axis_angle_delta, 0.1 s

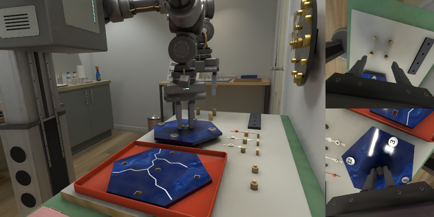R 462 -105 55, 0 0 -100, -96 -28 0, 22. L 521 87 119, 0 0 -100, 96 -29 0, 70. Base. Camera 489 -671 234, -15 96 -22, 99 15 -5

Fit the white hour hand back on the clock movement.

right position: 0.1 0.0 0.1; rotation: 0.00 0.00 -1.00 12.0; gripper: 0.0
left position: 0.0 0.0 0.0
base: 0.0 0.0 0.0
